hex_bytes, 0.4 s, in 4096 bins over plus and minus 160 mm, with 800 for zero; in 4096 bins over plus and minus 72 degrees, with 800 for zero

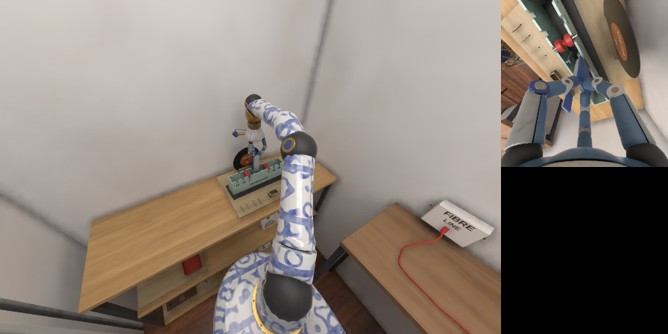R 24 524 667, 4 100 -1, 49 -1 87, 14, tips 0 -17 144, 6 3 146, -17 11 145. Base. Camera 1533, 0 68 73, 100 0 0

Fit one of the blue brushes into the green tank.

8177FAA148137E37F6ECA80D7F08127FF8017F3800800800800800800
